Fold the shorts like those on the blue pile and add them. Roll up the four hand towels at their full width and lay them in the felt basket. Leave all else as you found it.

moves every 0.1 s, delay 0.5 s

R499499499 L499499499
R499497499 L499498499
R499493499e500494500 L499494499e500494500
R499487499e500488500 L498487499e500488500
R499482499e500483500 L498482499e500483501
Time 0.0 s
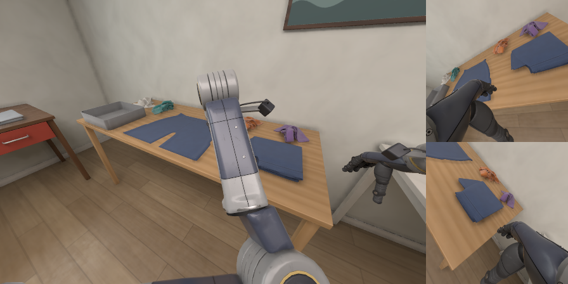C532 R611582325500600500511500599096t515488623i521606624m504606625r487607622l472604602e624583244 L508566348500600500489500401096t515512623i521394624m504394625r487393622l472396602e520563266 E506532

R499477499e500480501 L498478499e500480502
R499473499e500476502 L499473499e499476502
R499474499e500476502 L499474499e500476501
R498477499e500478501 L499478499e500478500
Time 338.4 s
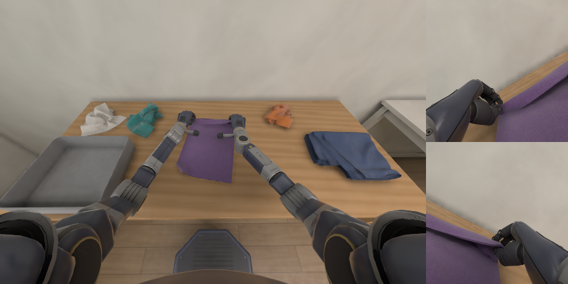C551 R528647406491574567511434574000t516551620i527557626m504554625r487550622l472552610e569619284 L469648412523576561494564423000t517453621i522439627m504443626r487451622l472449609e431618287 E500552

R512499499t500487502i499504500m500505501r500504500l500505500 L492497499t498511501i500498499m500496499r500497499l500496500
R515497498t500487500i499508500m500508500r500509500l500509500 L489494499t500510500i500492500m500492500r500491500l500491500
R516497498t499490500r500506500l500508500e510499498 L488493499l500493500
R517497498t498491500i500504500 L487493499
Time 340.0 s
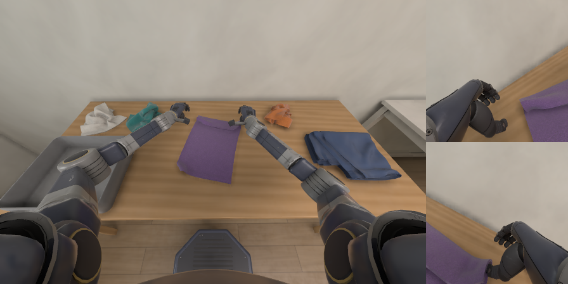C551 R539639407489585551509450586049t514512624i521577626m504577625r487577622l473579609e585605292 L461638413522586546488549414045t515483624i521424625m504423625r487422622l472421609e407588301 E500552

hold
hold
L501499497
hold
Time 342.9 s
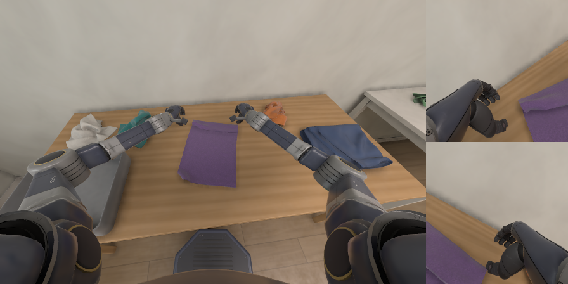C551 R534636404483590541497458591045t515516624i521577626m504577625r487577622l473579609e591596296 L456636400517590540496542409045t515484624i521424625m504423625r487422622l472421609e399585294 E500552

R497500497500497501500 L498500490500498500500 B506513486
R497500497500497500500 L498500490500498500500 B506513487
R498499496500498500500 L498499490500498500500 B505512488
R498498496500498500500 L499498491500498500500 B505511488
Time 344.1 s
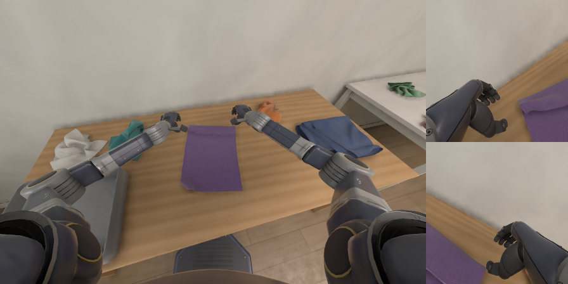C551 R530636401479590539487458590045t515516624i521577626m504577625r487577622l473579609e593593296 L453636388513590542506542409045t515484624i521424625m504423625r487422622l472421609e395594284 E500552

hold
hold
R497502495495501498500t500503500i500498500m500499500r500499500l500499500 L509502503495503501500t500498500r500505500l500504500
R493505492489502496500t500508499i500495499m500498499 L518506508489505503500t501490499i500505500m500503500
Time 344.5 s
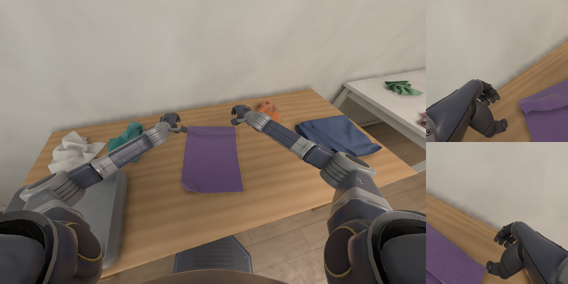C551 R530636401478590538485458590045t515516624i521577626m504577625r487577622l473579609e594592296 L453636387512590542508542409045t515484624i521424625m504423625r487422622l472421609e394595283 E500552

R491506491487502496500t500501500i500499500m500499500 L522506510487506504500t500496500i500503500r500503500
R492507491487502496500 L523506510487506503500t500492499i500504499m500503499r500501500
R492506491488502495500 L522505509487506503500t501483496i500509498m500506498e521471532
R492505490488502495500 L522505508487506503500t500498500i500502500m500501500
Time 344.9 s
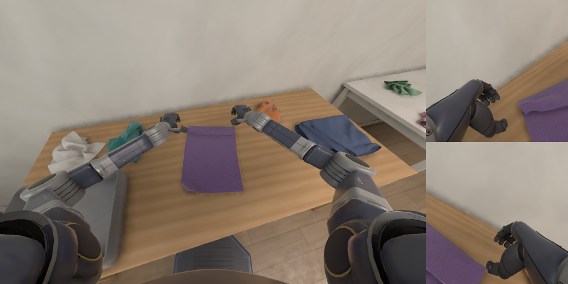C551 R530636401479590537486459590045t515516624i521577626m504577625r487577622l473579609e593592296 L453636387512590541507541409045t515483624i521424625m504423625r487423622l472421609e394595283 E500552

R492506490487503495500 L522505509487506503500t501493499i500505500m500503500
R492508491488503496500 L521507508488506503500t499511502i500495501m500498501
R495516494493501498500e487498508 L513515505493504501500
R499523498e490507503 L504523500
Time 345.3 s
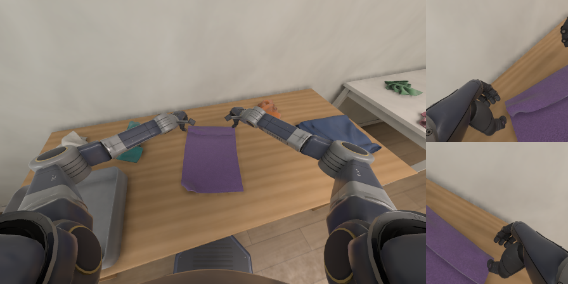C551 R526639396486597520486478597042t515519624i521575626m504576625r487577622l473578609e591586301 L463640391511597522497522402034t515476624i521428625m504426625r487427622l472425609e399584297 E500552

R500520499e493510500 L500521498500500500500t500504501
R500511498 L500512498
R500505498 L500505498
hold
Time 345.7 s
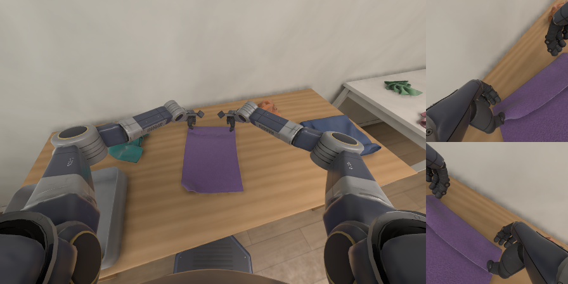C551 R523643392492600503489496599042t515518624i521575626m504576625r487577622l473578609e585582307 L472643394507600503487504401028t515472623i521431625m504429625r487427622l472425609e411576308 E500552

L500501499
Ri501501500 Lm500501500
R500501499i501499500r500496500l500497500 Lt500498500i501503500m500503500r500503500l500503500
R500500500t501507499i500495499m500498499r500493500l500494500 L500500500t501492499m500501500r500505500l500505500
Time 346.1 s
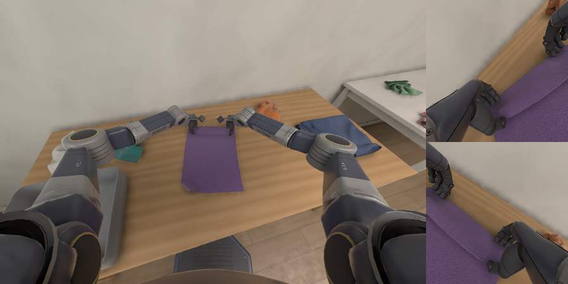C551 R523650392492600502489497599042t515518624i521575626m504576625r487577622l473578609e583584307 L472650394507600502487503401036t515478624i521428625m504427625r487427622l472425609e415580309 E500552

R500500502t501516497i500491498m500495499 L500500501t501482496i500507499m500504499
R500500502t502529492i499485496m500492498l500496500 L500499502t502471491i499513497m500507498r500504500l501504500
R500500502t503534488i499482496m500490498r500497500l500497500 L500499502t503469488i499516496m500509498r500503500l501503500
R500500502t503527489i499484496m500490498r500496500l500496500 L500499501i500514496m500509498r500504500l500504500
R500499502t502517493i500487497m500492499r500495500l500494500 L500499501t502486494i500512497m500507499r500504500l500504500
R501499502t502514494i500486496m500493499r500495500l500494500 L500499501r500505500l500504500
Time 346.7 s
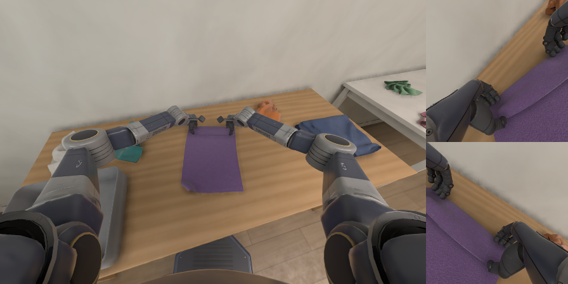C551 R523650392492600502489497599042t515518624i521575626m504576625r487575622l473577609e582584307 L472651394507600502487503401035t515478624i521429625m504428625r487428622l472426609e415580309 E500552

R501500502t502515494i500485496m500493499r500495500l500494500 L500500501t502484493i499514496m500507498l500504500
R500500502m500493498r500495500l500495500 L500500502m501507498r500504500l500504500e504497502
R500500502t502518492i499483495m501493498r500496500l500496500 L500500502t502482491i499515495m501508498
R500501502t502519491i499483494m501493498r500497500l500497500 L499500502t502481490i499516494m501509497r500503500l500503500
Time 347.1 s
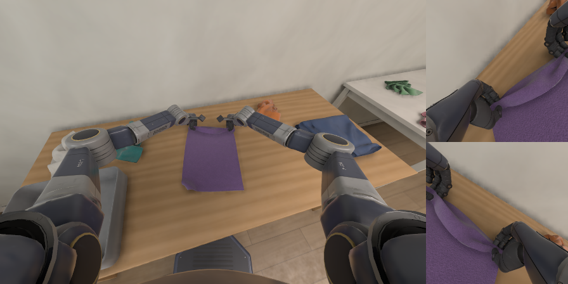C551 R523650394492600502489497599006t517544618i520563623m504566623r487568622l473570609e581584308 L472650395507600502487503401004t517455619i521437624m504436623r487434622l473432609e416580309 E500552

R500501503t502520490i499482494m501492498r500497500l500498500 L500500502t502479490i499517494
R500501503t502522489i499480493l500498500 Lt503478489i500518494m500509497
R501501503t502523488m500491497r500498500l500498500 L500501501t503478488i500518493r500501500l500501500
R501501502t502524488i499479492r500498500l500498500 L499501502t503477488i500520493m500511496r500502500l500502500
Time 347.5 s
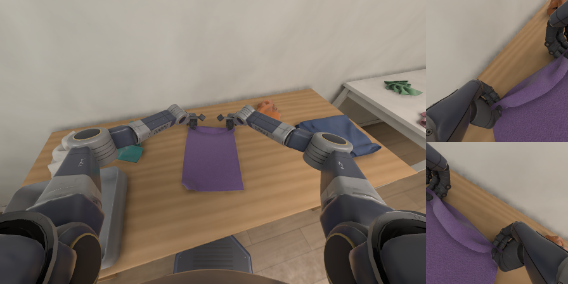C551 R523650395492600502489497599003t517544620i521562624m504562624r487561622l472563609e580584308 L472650397507600502487503401002t517455620i521438624m504437624r487439622l472437609e417579310 E500552

R500502502t502525487m500491496r500498500l500498500 L500501502t502477487
Ri499478491r500498500l500498500
Rm500491496r500498500 Lt502476487i498520492m501512496r500501500l500501500
Lr500501500
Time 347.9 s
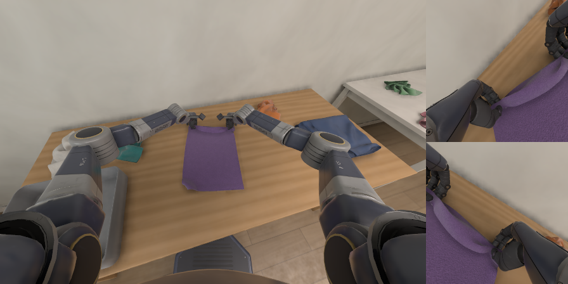C551 R523650397492600502489497599002t517543620i521561625m505560624r487558622l472560609e579584309 L472650398507600502487503401002t517454620i520438625m504438625r487442622l472440609e418579311 E500552

Ll500501500
Rt503526486m501491496l500499500 Lt502475486i498521492m500512495r500502500l500501500
hold
R501501499 L499500499501500500500l500501500
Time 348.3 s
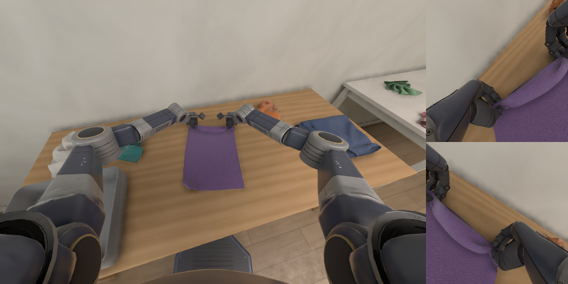C551 R523650398492600502489497599002t517544621i520561625m504559624r487556622l472557609e578584310 L472650399507600502487503401001t518454620i522438625m504438625r487443622l472442609e418579311 E500552

R502498499506501500500i500477491r500499500 L497497499506499500500t502474486
R503495498512501501500 L496494498511499499500m501512495l500501500
R504493496514501501500m501490496 L497492496514499498500i499522491
R503491496514501502500r500498499 L498491495514499498500r500501500l500501500
R502493496513501502500t502526486i498476490l500499500e510514487 L498493495513499498500m501513494
R501496495512501501500e507517486 L498496495513499498500t501474485i495522491
R501497495512501501500m500489495e504521485 L499497495512499498500
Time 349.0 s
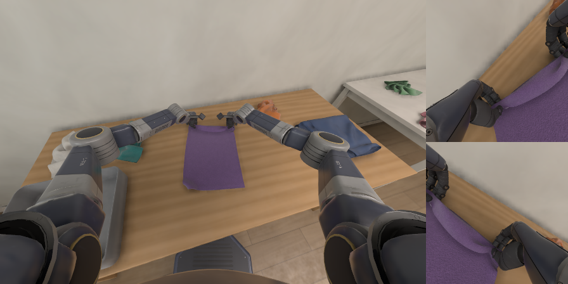C551 R523650398492600506489493599001t517544621i520562626m504559625r487555622l472556609e579584309 L472650399507600506487507401001t517455621i521439626m503439626r487446622l472443609e417579310 E500552

R502497495513501502500t502526486e503524482 L499497496512499498500
R502497496513501501500r500498500e500526481 L498497496513499499500i498523491
R502497495512501501500i497475490 L498497495512499499500
R502498494511501501500l500499500 L497499494512499499500
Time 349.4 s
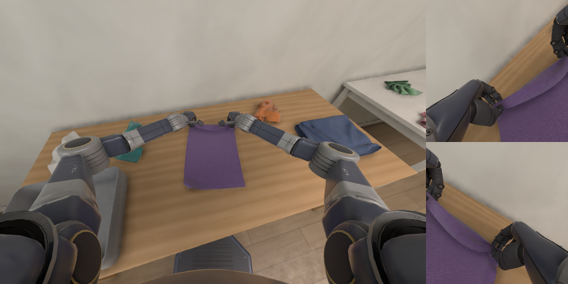C551 R524647397490596526491473596001t518544621i522562626m504559625r487554622l472556609e586590303 L471646398510596526489527404000t520454621i526439626m504440626r487446622l472444609e410585304 E500552

R503501494511501501500i499474490 L497501494511499499500i502524490
R503503494511501501500 L497502494511499499500e511528476
R503502494511502501500t503526486m501489495 L497502493511499499500l500501500e514528475
R502502493511502501500i504473489 L498502492511499499500r500501500e519529473
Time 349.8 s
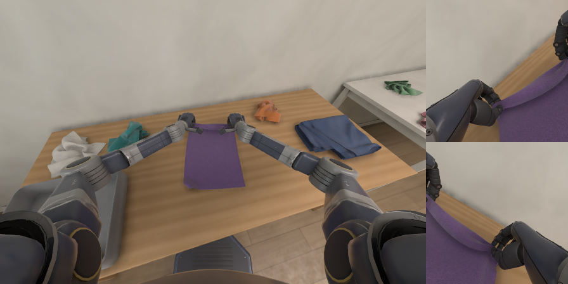C551 R524645396489589544493455589000t518545621i522563626m504559625r487554622l472555609e588600295 L471645397512589543491545411000t518453621i520438626m504441625r487447622l472445609e408597295 E500552

R501502493510501501500 L499502493510499499500t497475486i493523491e521526475
R501501496507501501500r500499500 L499501496506499499500m500505498e514515485
L499500498e505505496
Lt497474485m500505498r500501500l500501500e501500500
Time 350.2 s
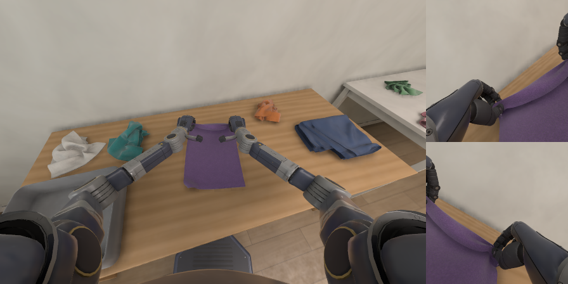C551 R524645394487581558495441581000t516546621i516563627m503558625r487552622l472554609e585611285 L471645396514580558493559420000t522453621i525438626m504444624r487447622l472445609e411610285 E500552

R501500499500500499500
hold
R501499499500500500500l501499500 Li490523490m501505498r500501500l500501500
hold
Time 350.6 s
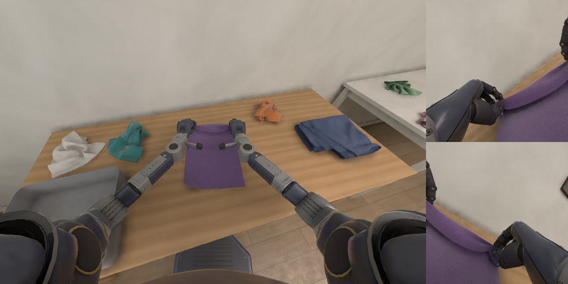C551 R525645393487572568497431572000t516546621i516563627m503558626r487552622l472554609e579620276 L470645394514572568495569428000t524452621i529439626m504448622r487448622l472445609e417620275 E500552

R501499497501500500500 L500500496502500500500t498474485i492524490
R502500493503501500500 L498500493503499500500t499474485i497526489
R502501490504501501500 L498500491503499500500
R501500490504500501500 L498500490503500500500
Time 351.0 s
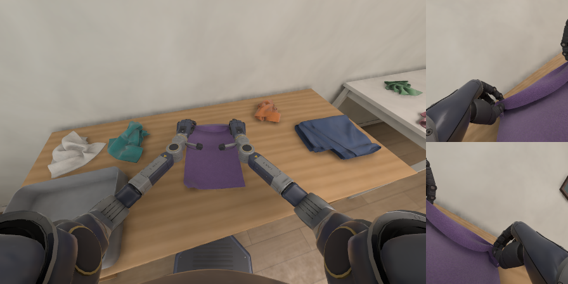C551 R525646393487572569497431572000t516546621i516563627m503558626r487552622l472554609e579620276 L470646394514572568495569428000t524452621i530439626m504449622r487448622l472446609e418620275 E500552

R502500491 L497501491503500500500
R502502492502501500500 L497502493502499499500
R502503493 L498504492501499499500
R501502493 L497503492502499499500
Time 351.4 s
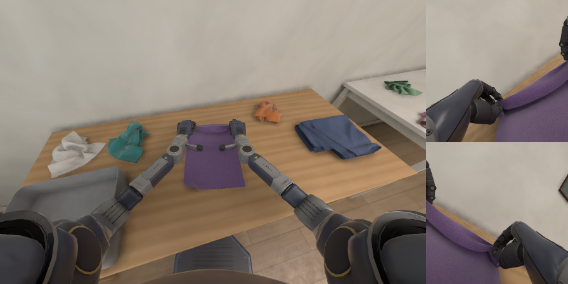C551 R525646391487570570497429571000t516546621i516563627m503558626r487552622l473553609e578621274 L470646392514570570495571429000t523451621i526438627m505449623r487449622l472447609e419622272 E500552

R500499494 L496502492
R497497497 L497498497500500500500 B500500500
hold
R498497499
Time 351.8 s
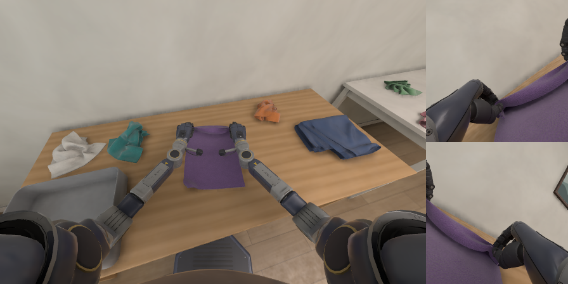C551 R524646388486568572497427568000t516547621i516563627m503559626r487552622l473553609e576624269 L470646389514568572495573432000t521450621i516437626m504451622r487449622l472447609e421625267 E500552

hold
hold
L498500499500500500500
hold
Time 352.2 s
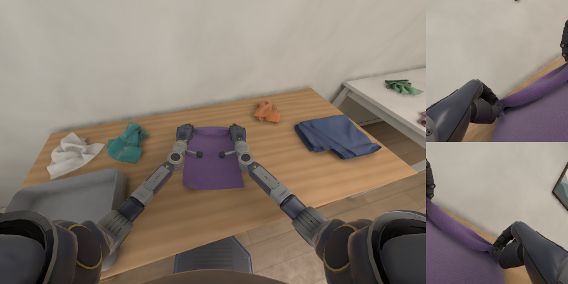C551 R523648386487567573498426568000t516547621i516563627m503559626r487552622l473553609e575625266 L470647387515567573494574433000t521450621i516437627m504451622r487449622l472447609e421626264 E500552

Le493496506
L497499500e483489513
Le478483518
Le478480520
Le479478522
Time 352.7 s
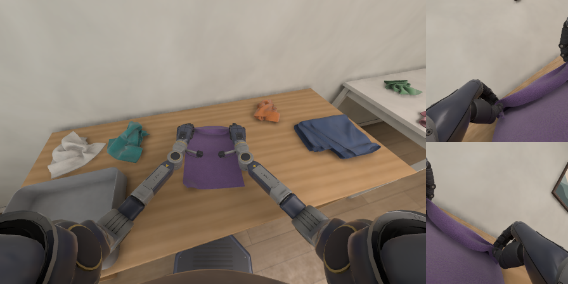C551 R524647387487567573498426567000t516547621i516563627m503559626r487552622l473553609e575625268 L470647388515567573494574433000t521450621i516437627m504451622r487449622l472447609e421626266 E500552

Le481476524
Le484474525
Le487473526
L500500499e490472527
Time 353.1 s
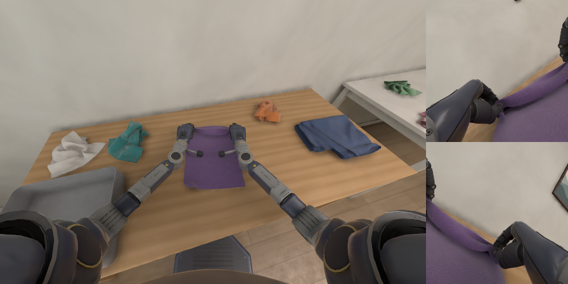C551 R524647387487567573498426567000t516547621i516563627m503559626r487552622l473553609e577625267 L471646388515567573494574433000t521450621i516437627m505451622r487449622l472447609e416622270 E500552

Le494472526
Le498481518
hold
hold
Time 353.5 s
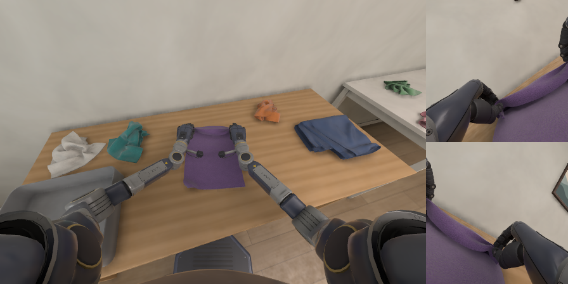C551 R524647387487567573498426567000t516547621i516563627m503559626r487552622l473553609e576625267 L471647388515567573494574433000t521450621i516437627m505451622r487449622l472447609e407612280 E500552

hold
R502497499499500500500 L497498499498500500500
R503494500497500500500 L494496499497499499500
R503492500497500499500 L493494500497499499500
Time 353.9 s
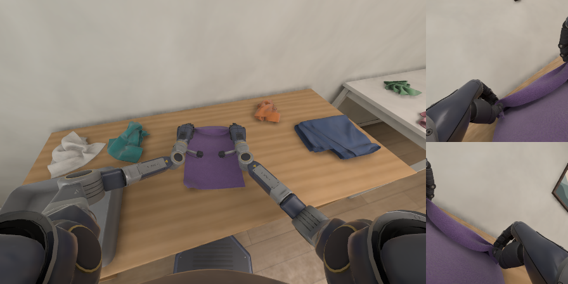C551 R524647387487567573498426567000t516547621i516563627m503559626r487552622l473553609e576625267 L471647388515567573494574433000t521450621i516437627m505451622r487449622l472447609e404601290 E500552

R504493499498500499500 L492495500497499500500
R507496499 L490496500
R509498500499501500500 L489498500
L490499501
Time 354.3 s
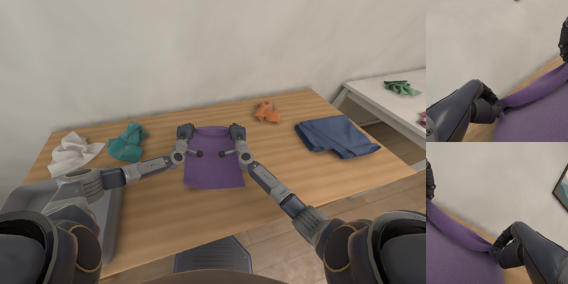C551 R524647387487568572498427568000t516547621i516563627m503559626r487552622l473553609e576625267 L471646388515568572494573432000t521450621i516437627m505451622r487449622l472447609e404600290 E500552

hold
R508500501t503526485m501488494
hold
hold
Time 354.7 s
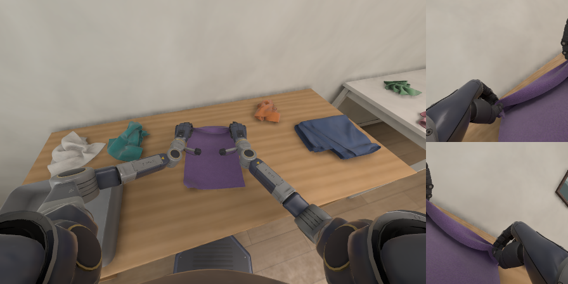C551 R524645386486570570496429570000t516546621i516563627m503558626r487552622l473553609e578624268 L469645387515571569495570429000t522450621i516437627m505451622r487449622l472447609e401598289 E500552

hold
hold
R506499500i504475490
R505499503 L496498503
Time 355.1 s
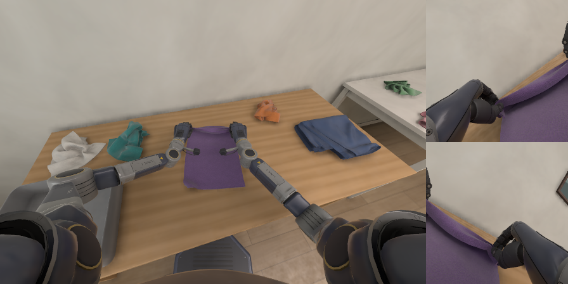C551 R525644386486571569496430571000t518546621i516563627m503558626r487551622l473553609e579624268 L468645387516571569494570429000t522450621i516437627m505451622r487449622l472447609e401598289 E500552

R502498508 L497497508499499500500
R500497511499501499500t495526485m501493497r500499500 L498497511
R498497512i499474489l500499500 L499497512499499500500
R498497512499500500500 L500498512e507495511
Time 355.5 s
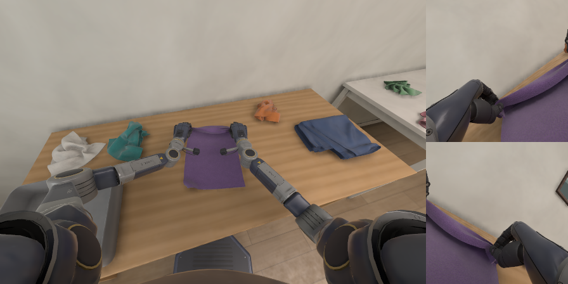C551 R525645386486571569496430571000t523547621i516560626m503554624r487551622l473553609e579624268 L468645387515571569495570429000t522450621i516437627m505451622r487449622l472447609e401598289 E500552

R499499510t494527485 L500499511
R500500510 L500500510
R500501510 L500501510
R501504506m501493497r500499500 L500504506
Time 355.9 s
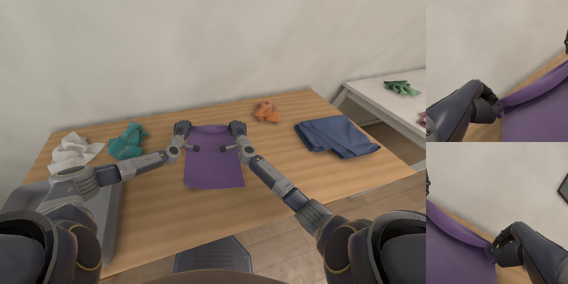C551 R525644390487571569496430572000t526546621i520561627m504552624r487551622l473553609e579622272 L467644391515571568495570428000t522450621i516437627m505451622r487449622l472447609e402597290 E500552

R501509499 L500509500
R500510494l500499500 L500509494
R500507492t493528484 L500507492
R501504491i497473489 L500504491
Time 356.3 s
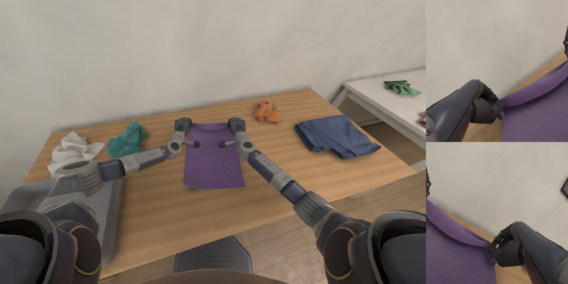C551 R524644395487572568496431572000t528546621i522560627m504552624r487550622l473552609e578620277 L467644396515572568495569428000t522450621i516437627m505451622r487449622l472447609e404596294 E500552

R500504491 L500504491
R500503493 L500503493
Rr500499500
Ri498473488
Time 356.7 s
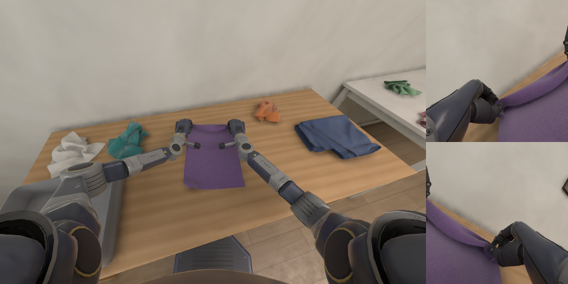C551 R524647395487572568496431572000t528546621i522561627m504551624r487549622l473552609e577621277 L467648396515572568495569428000t522450621i516437627m505451622r487449622l472447609e406598293 E500552

hold
hold
R501499496m500493496 L500500496
R501500494 L500500494e498498500
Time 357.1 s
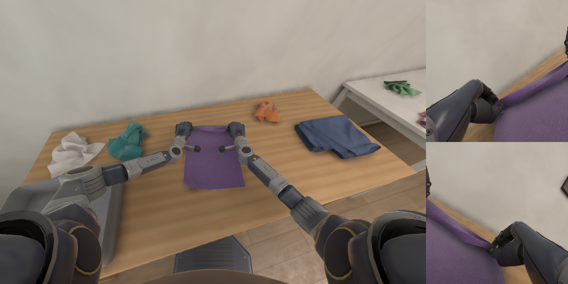C551 R524649392487572568496431572000t527546622i521560627m504551624r487549622l473551609e576623274 L468650393515572568495569428000t522450621i516437627m505451622r487449622l472447609e405600292 E500552

R500501493e502501498 L500500493
R500501493t494529483l500499500 L499500493
R501500491 L500500491
R501500489 L500499490
L499499493
R500500497
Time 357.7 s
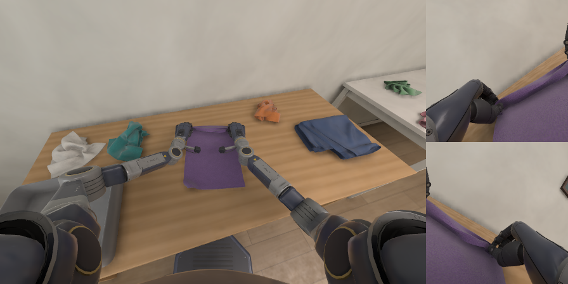C551 R524650391487572568496431572000t527546622i522560627m504551624r487548622l473551609e576623272 L468650392515572568495569428000t522450621i516437627m505451622r487449622l472447609e405600291 E500552

R500500499 L500500499
hold
Li504526490
R500497500t493524487i498476490m501495497r500501500l500502500 L501497499t498480489i504524491m500502499r500499500l500499500
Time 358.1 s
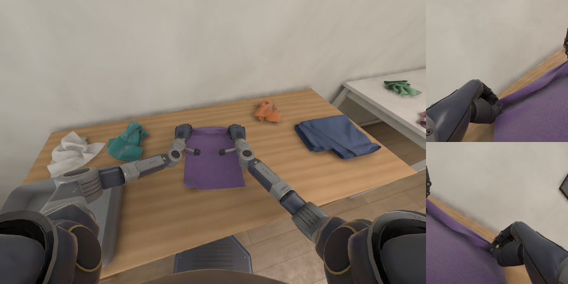C551 R524650388487572568496431572000t527546622i522560627m503551624r487548622l473550609e577624269 L468650389515572568495569428000t522450621i516437627m505451622r487449622l472447609e403600289 E500552

R499495501t490510496i499485494m501500499r500504500l500505500 L501495500t494495497i503516495m500497501r500497500l500497500
R498493500t488492502i500498498m501508501r500510500l499512501 L502493499499500500500t490512503i498505498m499490503r500492500l500493500
R499493499499500500500t488492503i500496499m500505502r500507500l500505500 L502493498t489512503i499507498m499492503r500494500l500495500
R500493498497500500500t486483502i500503498m500511501r501508499l498510500 L501493497498500501500t488520503i499500498m499486502r500492499l500493500
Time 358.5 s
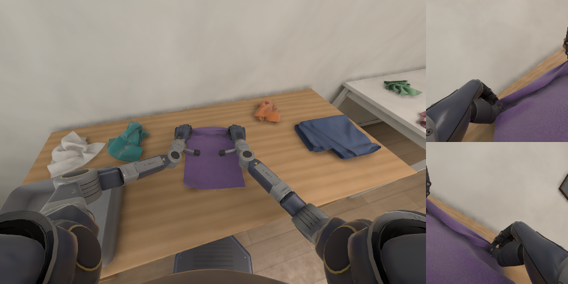C551 R524650387487572568496431572000t527546622i522560627m503551624r487548622l473550609e576624269 L467650388515572568495569428000t522450621i516437627m505451622r487449622l472447609e403600289 E500552

R501494497496500499500t491491501i500500499m500504501r500503500l500502499 L500494497496500501500t492512502i500502499m500495501r500497500l500497500
R500494496495500499500t496487500i500508499m500509500r500509500l500507500 L500495496494501501500t496514500i500492499m500491500r500491500l500492500
R500494494492500499500t501499500i500502500m500501500r500504501l501503500 L500495494492501501500t501501500i500497500m500499500r500497500l500496500
R499495493491499499500t503494500i500508500m500507500r500510500l500509500 L501495494492501501500t503504500i500491501m500494500r500491500l500491500
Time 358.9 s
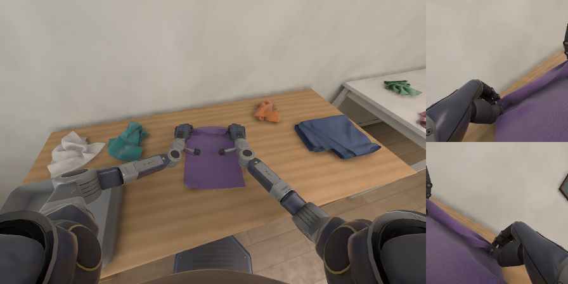C551 R524648388487572568496431572000t526544622i521560627m504554624r487552622l472555609e577624269 L468649388515572568496569427000t524453621i521438627m504448623r487446622l472444609e403599289 E500552

R499496494492499499500t503497500l500508500 L502496494492501501500
R498496494492499499500 L502496494492500501500r500495500
R498496495492499499500t501500500i500501500m500501500r500501500l501501500 L502495494492500501500t500500499i500500499m501500500r500501500l500499500
R498493497491498499500t500493500i500508500m500507500r500507500l501507500 L503493497491502501500t500507500i500493500m500493500r500493500l500492500
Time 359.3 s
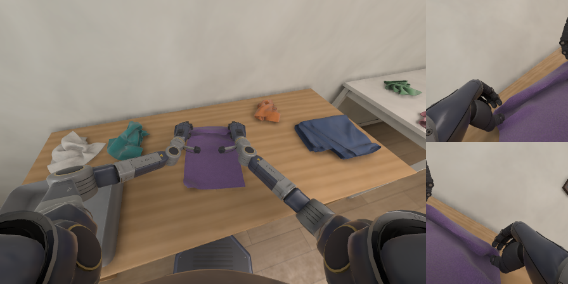C551 R524646387488576564496435576017t512530625i521561625m504562626r487560621l472562609e580621272 L468646387514576563494564424019t512472625i521440625m504437626r487439622l472438609e401596290 E500552

R497489499489497500500t500492500m500508500r500508500l500508500 L504489500489504501500t500508500i500492500m500492500r500492500l500492500e501462518
R496486501488496501500r500507500 L505486501488505500500e504456520
R496485502488495501500 L506486501488505500500e507453519
R496486501488495500500 L506486501488505500500e511450518
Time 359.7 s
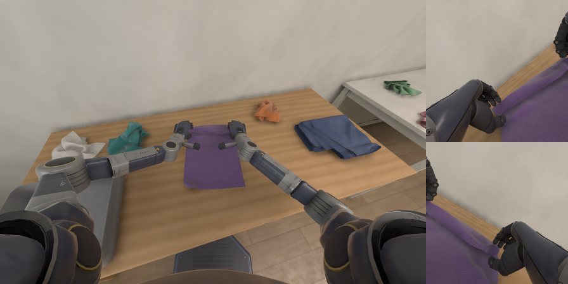C551 R523645384488584553494446584029t515525625i521568625m504569626r487570621l472571609e586616277 L468645384513584553493554416029t515475625i521431626m504431626r487430622l472429609e399589293 E500552

R496486501489495500500e503481514 L505485501489505499500e516449516
R497489501492497501500e502476515 L503489501492503499500e514464511
L501494500
hold
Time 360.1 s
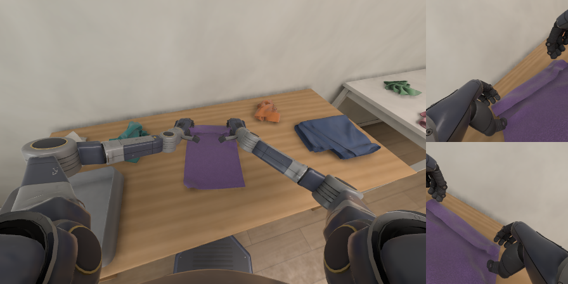C551 R522641383486591539490459591043t515518625i521576625m504576626r487577621l472579609e591605287 L470642384515591539488541409043t515482625i521424626m504424626r487423622l472422609e399574300 E500552

hold
hold
hold
hold
